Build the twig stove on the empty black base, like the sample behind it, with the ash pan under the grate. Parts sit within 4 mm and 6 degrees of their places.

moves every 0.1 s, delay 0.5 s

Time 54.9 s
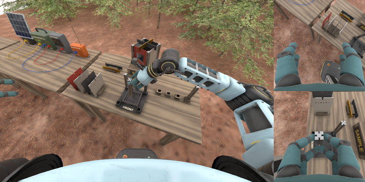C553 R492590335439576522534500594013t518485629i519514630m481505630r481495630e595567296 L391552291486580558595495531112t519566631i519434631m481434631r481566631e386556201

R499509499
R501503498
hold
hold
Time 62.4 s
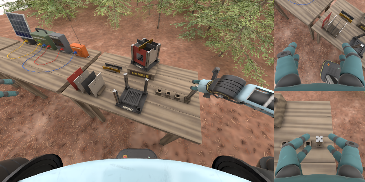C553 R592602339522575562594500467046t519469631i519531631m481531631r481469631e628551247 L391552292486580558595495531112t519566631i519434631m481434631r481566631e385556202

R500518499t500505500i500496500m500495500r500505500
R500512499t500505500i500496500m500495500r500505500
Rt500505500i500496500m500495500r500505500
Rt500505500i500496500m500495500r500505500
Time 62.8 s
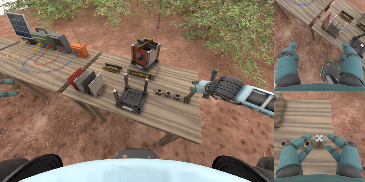C553 R592605339522575562594500467038t519473631i519528631m481527631r481473631e628551247 L391552292486580558595494531112t519566631i519434631m481434631r481566631e385556202

Rt500505500i500496500m500495500r500505500
Rt500505500i500496500m500495500r500505500
Rt500505500i500496500m500495500r500505500
Rt499500500i500501500m500495500r500505500
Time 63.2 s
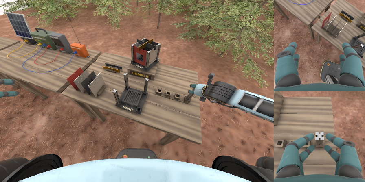C553 R592611339522575562594500467027t519480631i519523631m481520631r481479631e628553248 L391552292486580558595495531112t519566631i519434631m481434631r481566631e385556202

Rt500499500m500495500r500505500
Rm500495500r500505500
Rm500495500r500505500
Rm500495500r500505500
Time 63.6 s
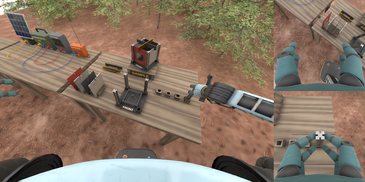C553 R592612339522575562594500467018t519485631i519519631m481515631r481485631e628553248 L391552292486580558595494531112t519566631i519434631m481434631r481566631e385556202

Rt500506498i500492498m500492497r500508497
Rt500517493i500476490m500478487r500522487
Rt500526486i500464480m500467475r500533475
Rt500526484i500461475m500465471r500535471
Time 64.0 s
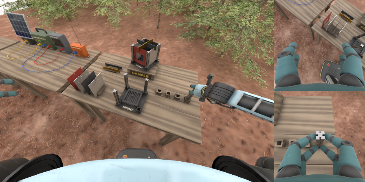C553 R592611339522575562594500467019t519485631i519520631m481510631r481490631e628553248 L391552292486580558595495531112t519566631i519434631m481434631r481566631e385556202

R500499499t500525485m500465472r500535472
R500494499t500524486
R500485499
R499473500
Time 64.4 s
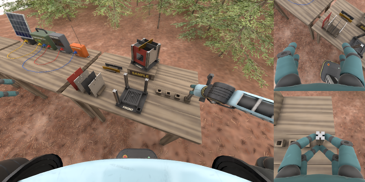C553 R592612339522575562594500467015t519487631i519518630m481506631r481494631e628553248 L391552292486580558595495531112t519566631i519434631m481434631r481566631e385556202

R498462500
R492457501500496500500
R481459504500489500500
R470467506500483500500
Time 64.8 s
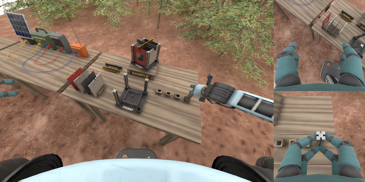C553 R592611339522576562594500467013t519489630i519518630m481505630r481495630e628553248 L391552292486580558595495531112t519566631i519434631m481434631r481566631e385556202

R462476508501478500500
R459483507501476500500
R457488506501475500500
R456491503501475500500
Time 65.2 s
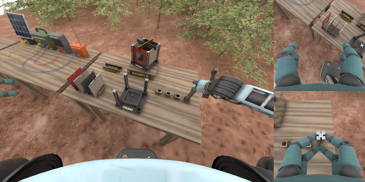C553 R590600340521576562595500469013t519489630i519518630m481505630r481495630e628551247 L391552292486580558595495531112t519566631i519434631m481434631r481566631e385556202

R456493501501475500500e497504515
R456494499501475500500
R456495497500475500500
R456497494500475501500
